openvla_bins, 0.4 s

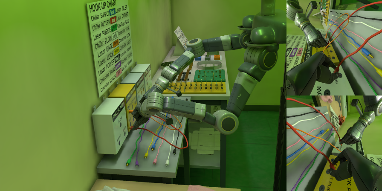R 0 86 1559, -59 70 40, -21 35 -91, 4, tips 16 33 124, 16 59 125, 6 45 62, -10 43 56, -22 42 51. L -38 144 1409, -58 70 40, -21 35 -91, 2, tips 16 -35 125, 16 -61 126, 7 -45 63, -10 -43 56, -22 -42 51. Base. Camera 730, -8 -94 -34

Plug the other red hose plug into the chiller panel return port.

127 132 130 128 125 124 0 128 128 128 128 128 128 128 128 128 128 128 128 128 128 128 127 132 130 128 131 129 0 128 128 128 128 128 128 128 128 128 128 128 128 128 128 128 128 128 128
